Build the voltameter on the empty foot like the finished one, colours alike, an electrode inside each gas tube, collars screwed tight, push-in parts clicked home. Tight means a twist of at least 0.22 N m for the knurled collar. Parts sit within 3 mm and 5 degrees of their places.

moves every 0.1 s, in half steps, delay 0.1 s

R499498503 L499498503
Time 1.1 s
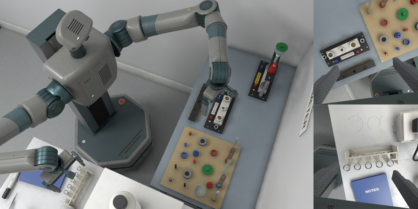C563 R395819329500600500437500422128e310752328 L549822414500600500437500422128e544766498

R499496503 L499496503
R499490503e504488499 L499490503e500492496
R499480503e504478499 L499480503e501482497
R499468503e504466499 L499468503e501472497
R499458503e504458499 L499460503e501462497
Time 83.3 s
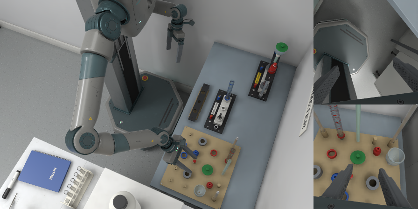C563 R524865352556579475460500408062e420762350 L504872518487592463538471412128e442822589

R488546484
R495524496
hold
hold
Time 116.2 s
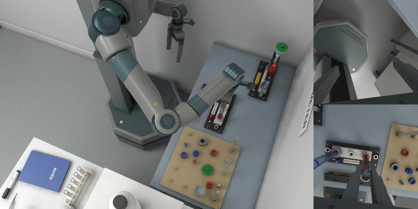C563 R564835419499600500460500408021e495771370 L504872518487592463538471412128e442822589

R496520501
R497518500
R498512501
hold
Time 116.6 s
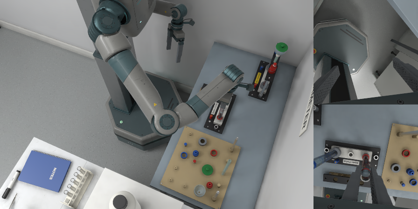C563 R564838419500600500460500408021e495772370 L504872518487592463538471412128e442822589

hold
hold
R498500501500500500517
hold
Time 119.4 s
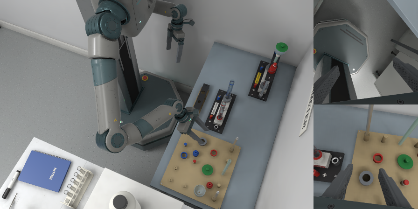C563 R542871390557578475460500409062e442785359 L504872518487592463538471412128e442822589

hold
hold
R500498503
hold
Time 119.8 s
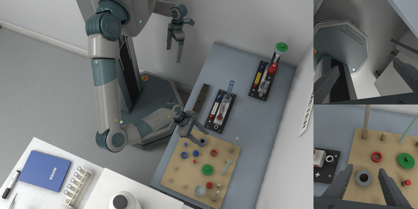C563 R542875389559576474460500409062e442786360 L504872518487592463538471412128e442822589

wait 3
R501496502
hold
hold
R500498503
hold
hold
R500508503
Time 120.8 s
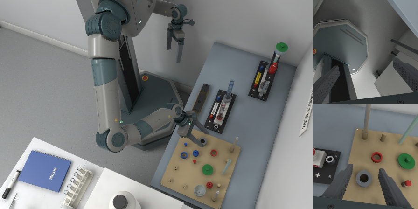C563 R542875389559576474460500409062e442786360 L504872518487592463538471412128e442822589

R498518504
R498530504
R498536501
R498536501
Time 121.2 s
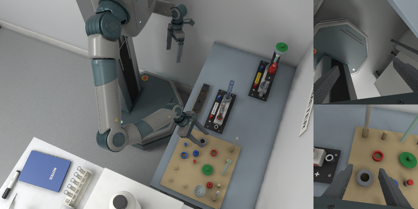C563 R542878389559576474460500409062e442788361 L504872518487592463538471412128e442822589

R500532503
R500518503
R498508501
hold
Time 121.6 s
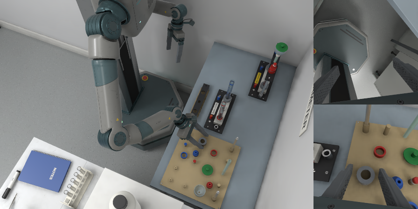C563 R542884389559576474460500409062e442791363 L504872518487592463538471412128e442822589

hold
R500498503500500500460
R500498503500500500460
R500496503500500500460
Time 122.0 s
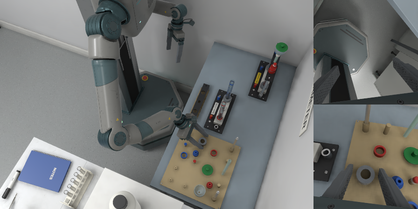C563 R542884389559576474460500409047e442791364 L504872518487592463538471412128e442822589

R498496501500500500490
R498496501500500500490
R498498501500500500490
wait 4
R500482503
R500464503
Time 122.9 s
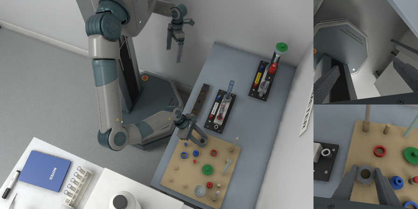C563 R542884389559577474460500409041e442791363 L504872518487592463538471412128e442822589

R502432503e500466477
R504406505e503454470
R507386512500496500500
R512376519500490500500
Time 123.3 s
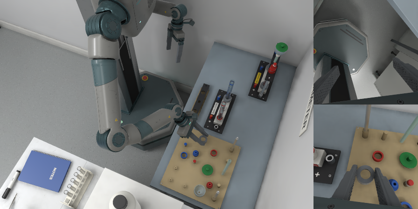C563 R543875389559577474459500409041e442786360 L504872518487592463538471412128e442822589

R518374527500486500500
R523374533500484500500e518446474
R529378541500482500500e529452478
R534382547500480500500e538456484
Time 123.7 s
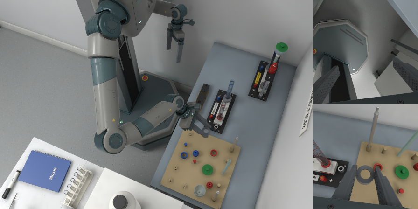C563 R545853393560577478466500406041e443777355 L504872518487592463538471412128e442822589

R540388555500480500500e547462486
R545390562500478500500e557466492
R549398571500476500500e569468498
R554408577500474500500
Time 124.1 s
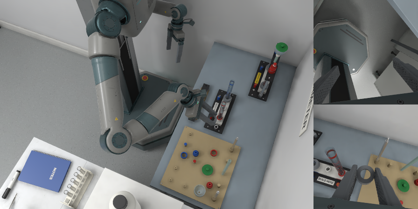C563 R552834401562577485477500403041e450770352 L504872518487592464538471412128e442822589

R558426582499470498500
R556446580499468498500
R544478564500472500500
R530506545500480500500
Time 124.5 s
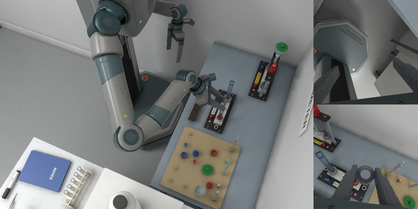C563 R562821414564577496494500400041e463767353 L504872518487592463538471412128e442822589

R514528525
R504536509
R500526503
R498514501
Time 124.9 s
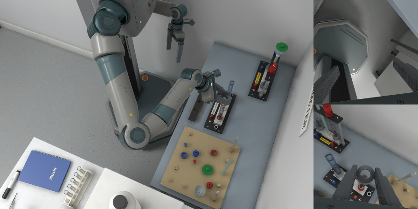C563 R566824420564577501502500400041e467769355 L504872518487592463538471412128e442822589

hold
hold
hold
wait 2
R497498502
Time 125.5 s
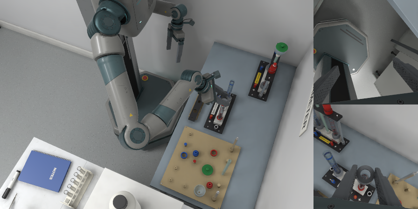C563 R566826420564577501502500400041e467770356 L504872518487592463538471412128e442822589

hold
R497498502
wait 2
R498510501
R497524502
R497532502e495512504
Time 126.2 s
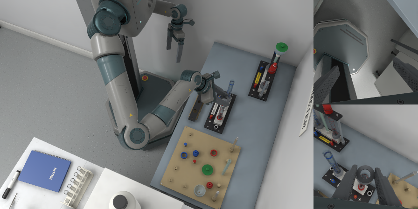C563 R566827420564577501502500400041e466770356 L504872518487592463538471412128e442822589

R497530502e497510502
R498526501
R500522503
hold
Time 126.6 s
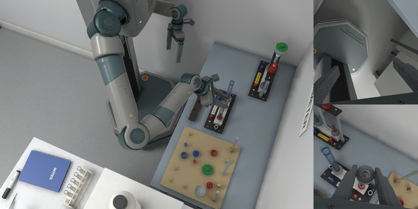C563 R565832420564577501502500400041e466772356 L504872518487592463538471412128e442822589

hold
hold
hold
R498516501
R498536501
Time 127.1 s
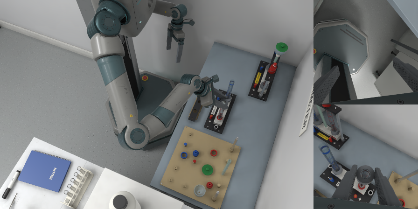C563 R566833420564577501502500400041e465773357 L504872518487592463538471412128e442822589

R498572501
R500600503
R498624501e487558530
R498630501e489558531
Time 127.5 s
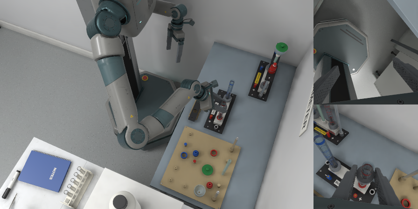C563 R566847420564577502502500400041e464778359 L504872518487592463538471412128e442822589

R497622502e491554532
R497604502e493548530
R497574502e495536524
R498548501e499522516
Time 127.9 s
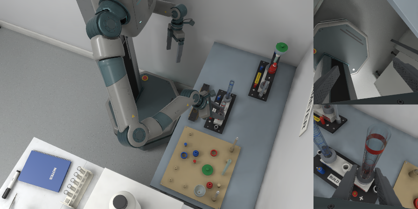C563 R566867420564577502503500400041e463788364 L504872518487592463538471412128e442822589

R498530501
R498520501
hold
hold
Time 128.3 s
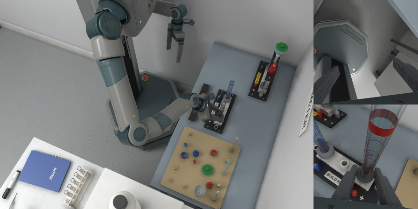C563 R566873420564577501502500400041e462791367 L504872518487592463538471412128e442822589

hold
R498500501500516500500
R497498500500532500500
R499498498500544500500
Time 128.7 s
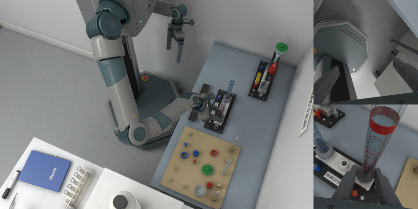C563 R566873420564577498498500400041e462792367 L504872518487592463538471412128e442822589

R497498500500548500500
R497498500500550500500
R497498500500546500500e519542548
R497498500500532500500
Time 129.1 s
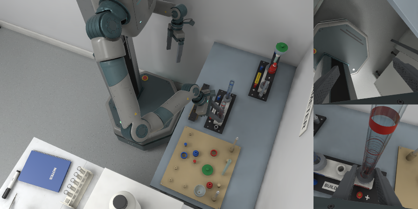C563 R565873419561577480470500405041e463801375 L504872518487592463538471412128e442822589

R498498501500516500510
R498498501500506500508
hold
R498498501
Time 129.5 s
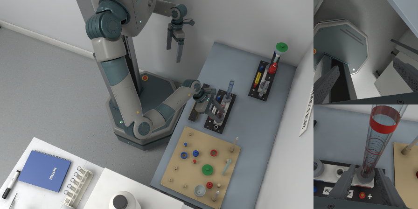C563 R565873419559577474460500408049e465804379 L504872518487592463538471412128e442822589

hold
R495502504498500494500
R491506504496500488500
R485514507491500479500
R480516507489500473500
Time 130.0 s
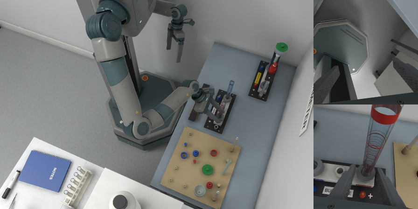C563 R565874419562574473460500408049e464805380 L504872518487592463538471412128e442822589

R480516510488500474500
R483510508491500479500
R487504500495500486500
R493502490e491498494
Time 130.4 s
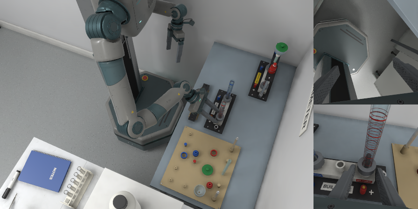C563 R562877420571563469460500408049e457810384 L504872518487592463538471412128e442822589

R512500483
R534498479
R552498473
R555498473
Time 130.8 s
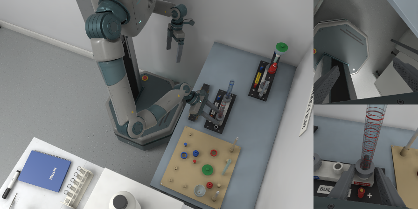C563 R564877418573562469460500408049e457810383 L504872518487592463538471412128e442822589

R546496490
R526496511e528504514
R495496526e508506511
R467498530e488508507
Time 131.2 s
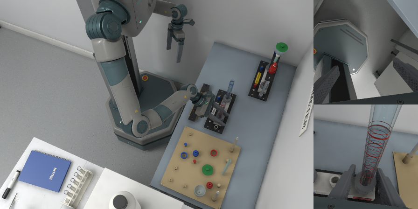C563 R571877417572562469460500408049e462810384 L504872518487592463538471412128e442822589

R449498529e472510503
R442498529e467510500
R453498514
R471498492
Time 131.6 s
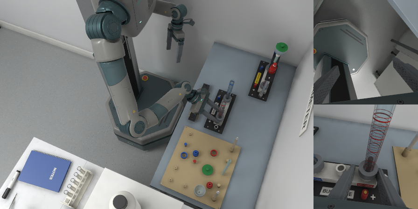C563 R564877421572561468460500409049e458811385 L504872518487592463538471412128e442822589

R503498478
R531498471
R549498472
R553498474e538490501
